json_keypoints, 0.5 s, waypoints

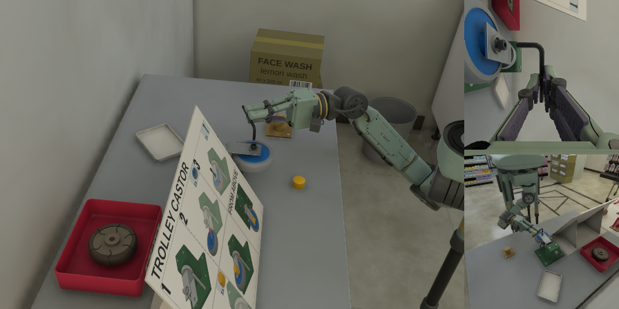R 667 -150 978, 91 43 0, 0 -1 100, 6. Base. Camera 582 824 1653, 10 -77 -63, -99 -16 3
{"arm": {"points": [558.1, -201.0, 978.2, 666.6, -149.8, 965.2, 666.7, -150.0, 991.2]}, "base": [0.0, 0.0, 0.000]}

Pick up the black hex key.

{"arm": {"points": [558.1, -200.8, 967.9, 666.6, -149.5, 957.6, 666.7, -149.6, 977.6]}, "base": [0.3, -0.3, 0.000]}
